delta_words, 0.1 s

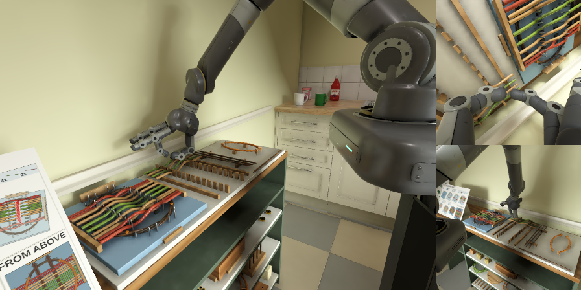R -181 283 760, -44 89 -10, -81 -44 -38, 6, tips 0 -16 158, 30 124 157, 0 14 160, -30 124 157. Base. Camera 390, -1 31 95, 100 4 0

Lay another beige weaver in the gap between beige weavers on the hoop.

R right 29 up 1 away 35 tipnear 1 cw 23 tipleft 3 open 1t500501500i500500500m500499500r500500501
